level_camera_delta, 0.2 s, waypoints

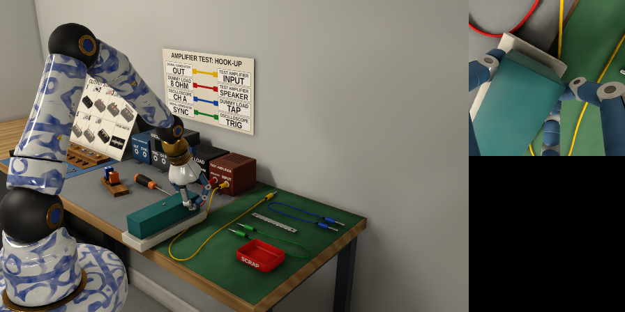R -120 570 1148, 20 95 23, 74 0 -67, 42, tips 0 -52 146, 1 16 136, -12 16 140. Base. Camera 631, 0 35 94, 100 1 0

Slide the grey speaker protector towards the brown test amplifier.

R514500506501504499485t500539491i503487499m510486493 B500500500
